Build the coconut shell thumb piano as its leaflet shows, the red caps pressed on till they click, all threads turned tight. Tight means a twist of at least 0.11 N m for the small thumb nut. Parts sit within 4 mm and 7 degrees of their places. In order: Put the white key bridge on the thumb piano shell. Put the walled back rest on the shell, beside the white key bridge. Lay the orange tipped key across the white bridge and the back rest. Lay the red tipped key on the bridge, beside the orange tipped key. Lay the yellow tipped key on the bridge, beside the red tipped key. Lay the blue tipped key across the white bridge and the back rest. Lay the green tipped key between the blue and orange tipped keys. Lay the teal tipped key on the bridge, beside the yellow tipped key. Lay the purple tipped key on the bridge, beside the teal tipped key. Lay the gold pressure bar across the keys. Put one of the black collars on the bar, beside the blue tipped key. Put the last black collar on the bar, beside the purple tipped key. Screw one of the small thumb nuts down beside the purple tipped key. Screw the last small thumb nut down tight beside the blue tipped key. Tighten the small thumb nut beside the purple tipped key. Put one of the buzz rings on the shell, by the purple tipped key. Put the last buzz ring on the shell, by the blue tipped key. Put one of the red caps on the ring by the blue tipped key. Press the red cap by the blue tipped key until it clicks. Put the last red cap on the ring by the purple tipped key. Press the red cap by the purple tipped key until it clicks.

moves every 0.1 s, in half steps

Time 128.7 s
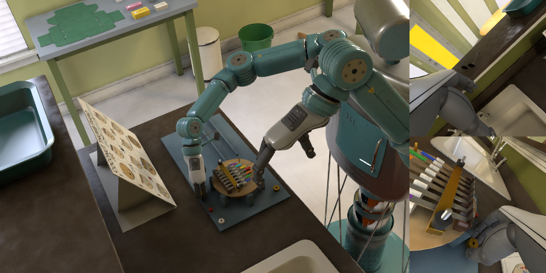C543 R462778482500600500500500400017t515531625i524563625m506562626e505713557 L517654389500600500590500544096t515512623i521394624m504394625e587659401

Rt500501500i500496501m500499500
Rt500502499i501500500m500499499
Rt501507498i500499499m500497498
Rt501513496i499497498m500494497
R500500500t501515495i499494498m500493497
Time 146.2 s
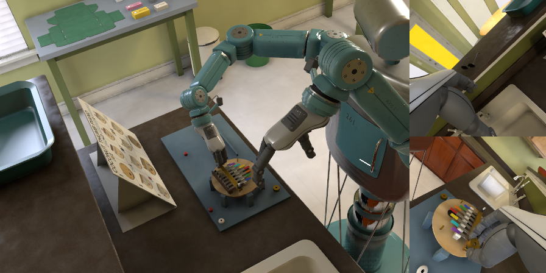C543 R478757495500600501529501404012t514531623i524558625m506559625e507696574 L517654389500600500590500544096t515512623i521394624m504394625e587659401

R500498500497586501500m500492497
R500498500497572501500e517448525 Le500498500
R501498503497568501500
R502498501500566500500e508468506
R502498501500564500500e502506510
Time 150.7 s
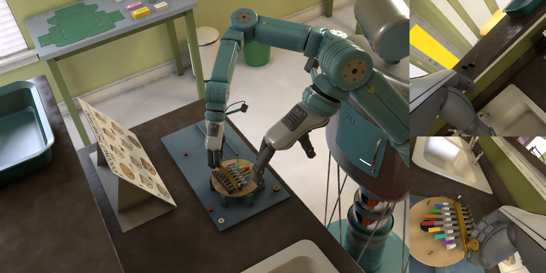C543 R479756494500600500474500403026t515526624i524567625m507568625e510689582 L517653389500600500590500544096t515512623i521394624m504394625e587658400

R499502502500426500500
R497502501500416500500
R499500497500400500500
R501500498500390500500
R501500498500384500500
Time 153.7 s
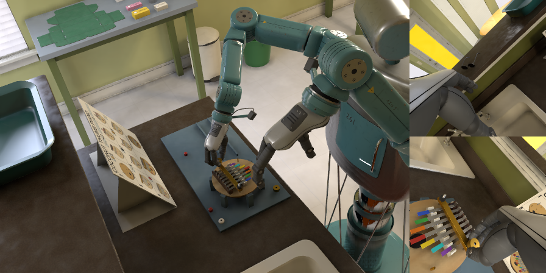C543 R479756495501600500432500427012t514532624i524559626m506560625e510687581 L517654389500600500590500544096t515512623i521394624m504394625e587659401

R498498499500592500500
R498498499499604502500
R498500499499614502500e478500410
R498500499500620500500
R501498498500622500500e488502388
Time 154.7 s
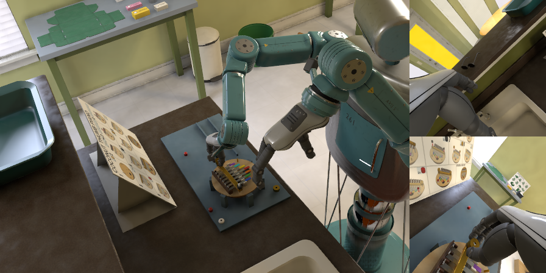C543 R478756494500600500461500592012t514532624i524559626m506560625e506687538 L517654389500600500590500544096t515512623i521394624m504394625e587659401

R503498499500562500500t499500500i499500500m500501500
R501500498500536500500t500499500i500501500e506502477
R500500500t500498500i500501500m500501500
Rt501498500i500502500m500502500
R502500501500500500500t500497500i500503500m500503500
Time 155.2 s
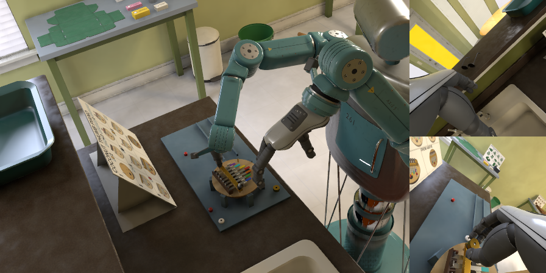C543 R479756494500600500491500600017t514529624i524561626m506562625e508687532 L517653389500600500590500544096t515512623i521394624m504394625e587659401

Rt500496500i500508499m500505500
Rt501498500i500506499
Rt501499500
R500500500501496498500i500501500
R500500500501482498500i500499500
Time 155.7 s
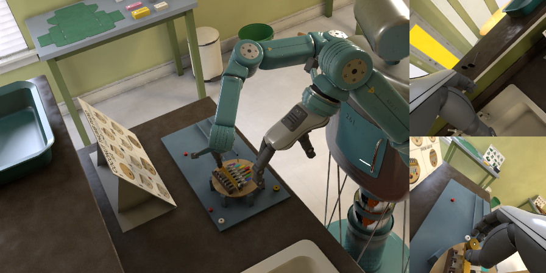C543 R479756494500600500490500599026t515526624i524568625m506567625e508687532 L517654389500600500590500544096t515512623i521394624m504394625e587659401

R501500498501462498500
R500500500500436500500
R500500500498412499500e496466551
R500500500498394499500
R500498500498386499500
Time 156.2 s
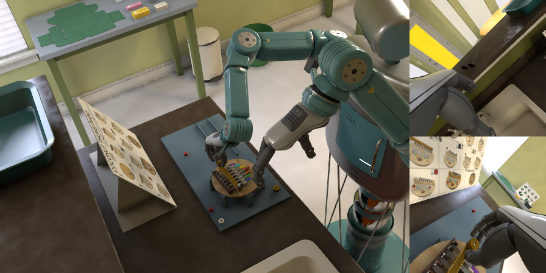C543 R479756494501600500432500574026t515526624i524567625m506567625e507681542 L517653389500600500590500544096t515512623i521394624m504394625e587658401

R499500502500382500500e500474590
R500500500498380499500
R503500499498380499500
R502500501498382499500e510526617
R499500502498390499500
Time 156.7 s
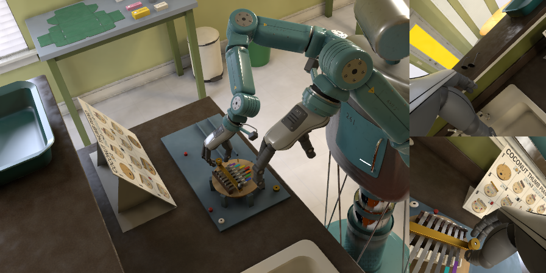C543 R479756494501600501403501475026t515526624i524567625m506567625e508680568 L517654389500600500590500544096t515512623i521394624m504394625e587659401

R497500503498398499500
R497500501498410499500e515502549
R497500501498424499500
R496500500498434499500
R496500500498436499500e498534514
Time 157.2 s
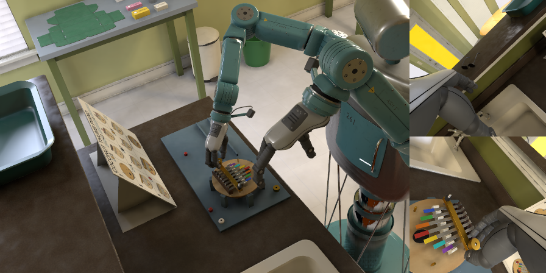C543 R479756494501600501449501414026t515526624i524567625m506567625e511682580 L518653389500600500590500544096t515512623i521394624m504394625e587659400

R496498498497434501500e495566515
R498500499499430502500e492574507
R500500500500428500500e488572488
R500500500500418500500e486566469
R499504502500400500500
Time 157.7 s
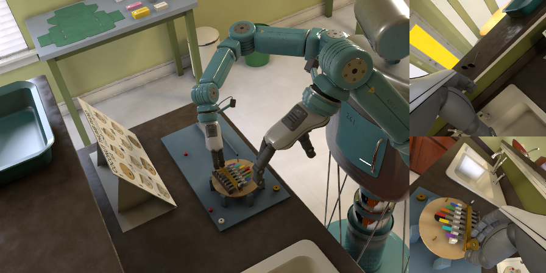C543 R479756494501600500511500401026t515526624i524567625m506567625e508700579 L518654389500600500590500544096t515512623i521394624m504394625e587659400

R498500499500386500500
R501500498500380500500
R502500496500380500500e487500366
R501500498502380501500
R498496499501384503500t500505500i500496500m500495500
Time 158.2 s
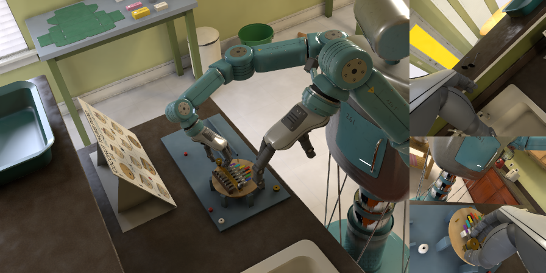C543 R479756494501600499592498461026t515526624i524567625m506567625e504704549 L517653389500600500590500544096t515512623i521394624m504394625e587658401

R500498500501392503500
R500498500503412503500t500505500i500496500m500495500e520484404
R498498499505436504500t500499500i500495500m500495500
Rm500495500e510478465
R497498501504506502500i500495500m500495500
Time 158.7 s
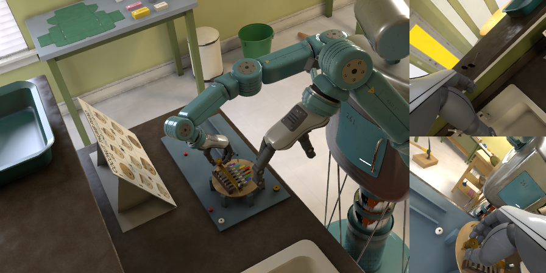C543 R479757494502600499596499527017t515528625i524561626m506560625e508701528 L517654389500600500590500544096t515512623i521394624m504394625e587659400

R497498501502544501500i500501500m500495500
R497500501501574503500t500501500i499499500m500499500
R497500503501596503500t501508498i499496498m500498498e476488608
R497500503502610501500t501513497i499493498m499495497
R498500504500618500500t502517495i499491497m499491496e494484641
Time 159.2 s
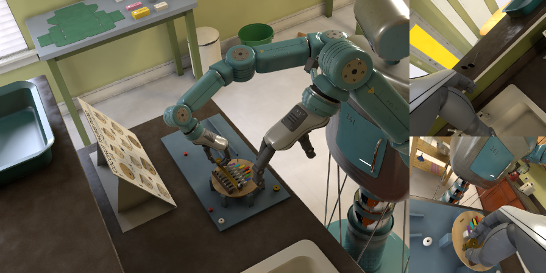C543 R479757494500600501592500461014t515530624i524560625m506558625e504699548 L517654389500600500590500544096t515512623i521394624m504394625e587659401

R499498502500622500500t502515496
R501498503500620500500t502515496e518476627
R501498503497616501500
R502498501497606501500e525460580
R503498499497588501500
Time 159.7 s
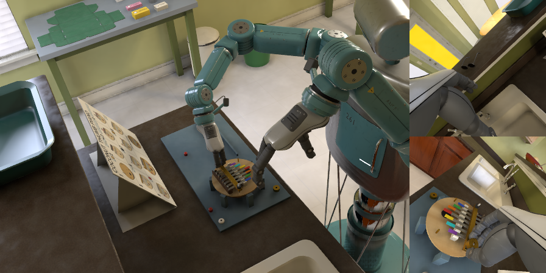C543 R478757494501600501513501401012t514530624i524559625m506557625e508692577 L517654389500600500590500544096t515512623i521394624m504394625e587659401

R501498498497574501500e517446521
R501498498500568500500
R503498499500564500500e510454498
R503498499500560500500e505482503
R503498499499560502500t503516495m500493497e500506504
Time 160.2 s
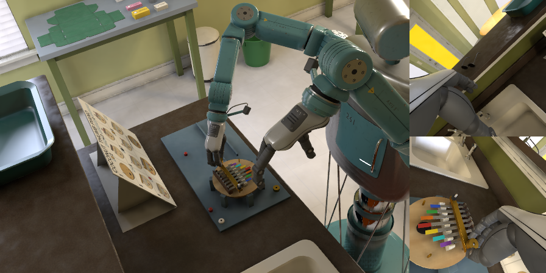C543 R479757494501600501453501412012t514530624i524559625m506557625e511681579 L517654389500600500590500544096t515512623i521394624m504394625e587659400

R501498498499562502500e495524502
R499498497499576502500e487546494 Le500498500
R499498497500598500500
R499498497499612502500
R500498496501618503500
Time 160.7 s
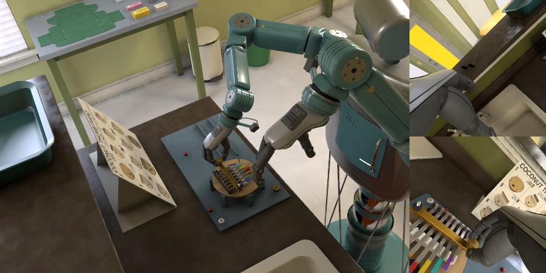C543 R479757495502600500405502469012t514530624i524559625m506557625e507688573 L517653389500600500590500544096t515512623i521394624m504394625e587658401

R500498496502620501500
R502498496502622501500e489494387
R502498496502622501500
R502498496502620501500t504516495e502508395
R503500499503614499500e510498408
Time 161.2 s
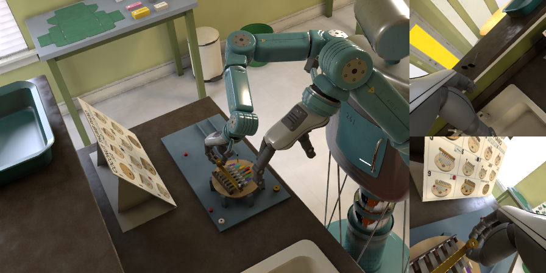C543 R479757494501600499429501570012t514530624i524559625m506557625e505689547 L517654389500600500590500544096t515512623i521394624m504394625e587658400

R503498499503604499500t504515496e515486415
R501498498502586501500t501507498i499496499m500497498e514494436
R501498498502562501500t499500500i499500500m500501500e513494453
R500498500501536498500t499499500i500501500m500501500
Rt500499500i500502500m500501500
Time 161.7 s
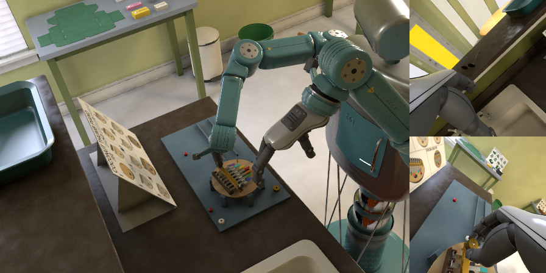C543 R479757494501600500488500599016t514528625i524560626m507559626e508687532 L517653389500600500590500544096t515512623i521394624m504394625e587658400

R500500500500504500500t500498500i500502500m500502500
Rt500497500i500503500m500503500
Rt501495500i500506500m500508500
Rt501497500
Rt501500500
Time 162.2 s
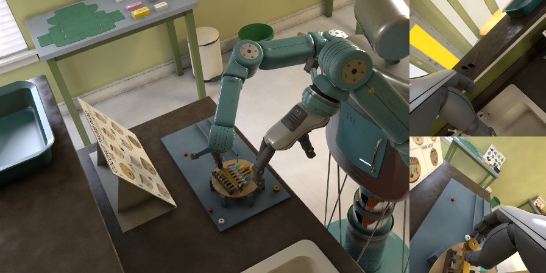C543 R479757494501600500490500600027t515524625i524566625m507565626e508687532 L517654389500600500590500544096t515512623i521394624m504394625e587658400

R500500500500496500500t500502500
R499498497500482500500e501488503
R498498495502462501500
R497500497502436501500t500501500
R498500499500414500500e496468547
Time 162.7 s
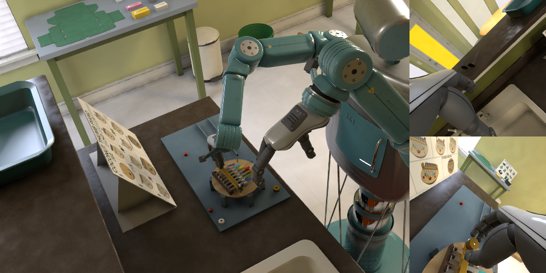C543 R478756493500600501464499593026t515526625i524567625m507567626e508684534 L517654389500600500590500544096t515512623i521394624m504394625e587658401

R499500502498398499500
R502500501498388499500e497466578
R502500501500386500500
R500500500500384500500
R500500500498384499500e502512615
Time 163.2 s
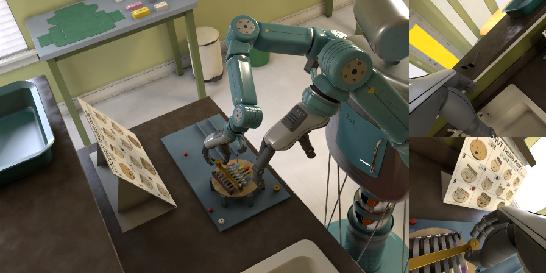C543 R478757493500600501402500520026t515526625i524567625m507567626e507678555 L517654389500600500590500544096t515512623i521394624m504394625e587659401

R500500500498384499500
R499500502500388500500
R499500502500394500500
R499500502499410497500e515500549
R497500501499426497500
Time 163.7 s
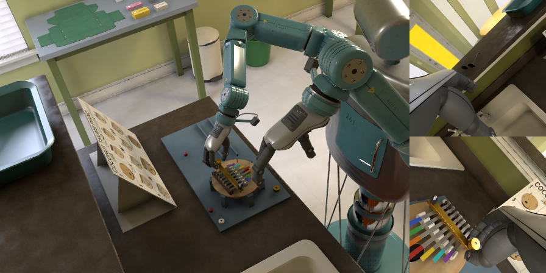C543 R479757494500600501429501430026t515526625i524567625m507567626e510681577 L517654389500600500590500544096t515512623i521394624m504394625e587659401

R496498500498436499500
R496500500498438499500e499528517
R497500501500436500500e492556516
R497500501500434500500
R500502500500432500500
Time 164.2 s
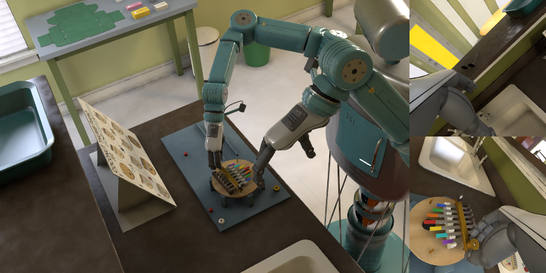C543 R478756494500600501479501402026t515526625i524567625m507567626e509689580 L517654389500600500590500544096t515512623i521394624m504394625e587659401

R500500500500422500500
R500500500500408500500
R501500498500396500500e476534423
R501502498500388500500
R501502498500384500500e482514377
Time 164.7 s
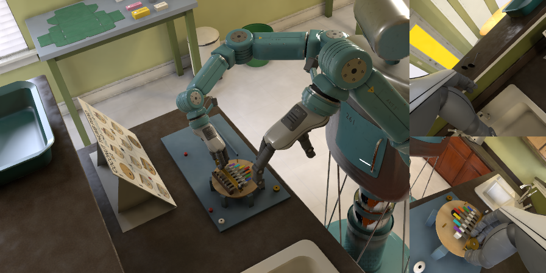C543 R478756494500600500559500419026t515526625i524567625m507567626e505699566 L517653389500600500590500544096t515512623i521394624m504394625e587658401

R501500498500382500500
R499498497502382501500
R500500500504382502500
R500500500504388502500t500506500i500495500m500494500e532498369
R500500500504400502500e534484399
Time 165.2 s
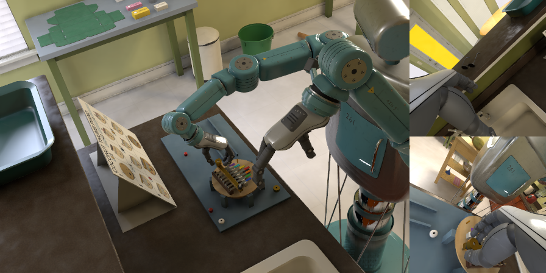C543 R479757493502600499599499511024t515527625i524566625m507566626e507702531 L517654389500600500590500544096t515512623i521394624m504394625e587658401

R500496500503414503500i500494500m500494500
R499496502503434503500t500499500i499494500m500494500e512478466
R497498501503460503500i499494500m500494500
R497500501501496503500t500500499i499499499m500494499
R498500499502530501500t500508498i499497498m500498498
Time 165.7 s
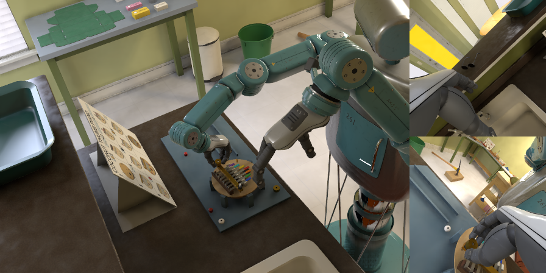C543 R479756493501600500584500554016t515528625i524560626m507557626e510698522 L518653389500600500590500544096t515512623i521394624m504394625e587658401

R497500501502562501500t501514497i499495498m499497498
R497500501502586501500t502516496i499493498m499496497
R499500502499602502500t502513497e469484591
R501500503499610502500t503514496i499492498m500495497
R501500503500614500500t504515495i499491497m500494497
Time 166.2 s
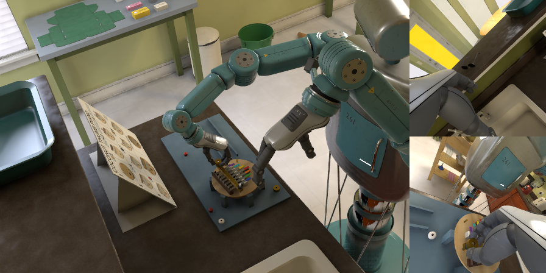C543 R478757493499600501598501481012t513531624i524560625m506557625e505696539 L517653389500600500590500544096t515512623i521394624m504394625e587658400

R499500502498614499500t504516495
R499500502498616499500
R501500503497616501500t505516495e513468623
R503500503497614501500
R504500502497610501500
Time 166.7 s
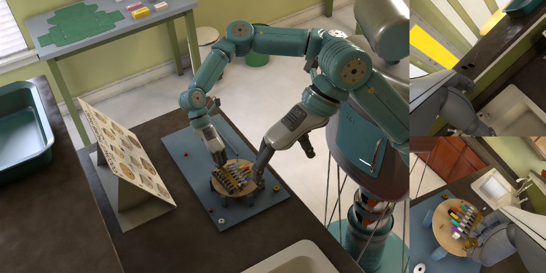C543 R478757494500600501533501406012t513531624i525560625m506557625e506690570 L517654389500600500590500544096t515512623i521394624m504394625e587659401

R504500500498596499500e524438542
R503500497498584499500
R503500499499574502500
R502500501499560502500e518430475
R504500502500548500500e510466487
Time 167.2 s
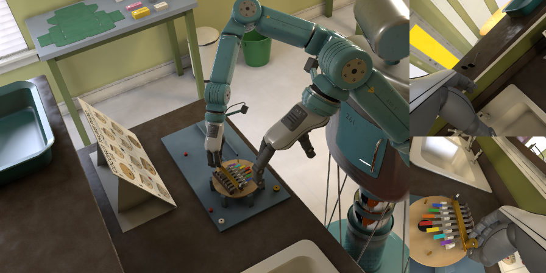C543 R478757494500600501461501408012t513531624i525559625m506557625e512671572 L517654389500600500590500544096t515512623i521394624m504394625e587658401

R503500499500542500500e503490497
R503500499500542500500e499504502
R503500497500546500500t506516495i497491497e493522510
R503500497500568500500e484546510
R502500496499594502500e476562491
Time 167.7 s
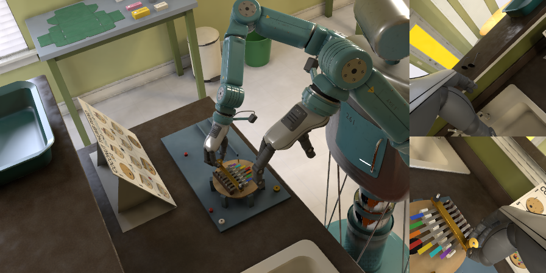C543 R479757494502600501425502434012t514531624i524560625m506557625e511675573 L517653389500600500590500544096t515512623i521394624m504394625e587658401

R499498497500612504500e473552459
R499498497501616503500
R499498497501614503500
R501498498501614503500e492502395
R501500498502614501500
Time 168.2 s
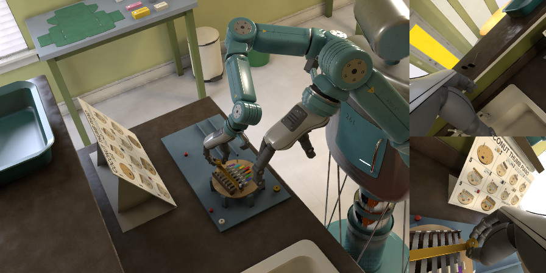C543 R478757494501600500405501530012t515531624i524560625m506557624e506682555 L517653389500600500590500544096t515512623i521394624m504394625e587658401

R501500498502614501500e507508400
R501498498502606501500
R501498498502594501500t504513497i499492498m500496499
R501498498502574501500t501505499i500497499m500498500
R500500500502552501500t500499500i500501500m500501500
